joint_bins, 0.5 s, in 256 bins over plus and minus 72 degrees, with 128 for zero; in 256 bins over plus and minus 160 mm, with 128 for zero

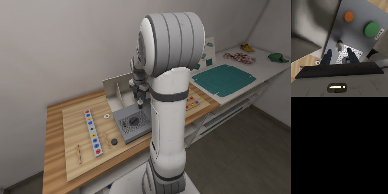R joints 15 10 118 0 52 46, 469 -109 160, 1 0 -100, -88 -48 -1, 51. Torso joints 504. Base. Camera -5 110 660, 64 -35 -69, -48 -88 0

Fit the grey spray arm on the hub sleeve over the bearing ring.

108 125 130 128 128 119 125 128 128 128 128
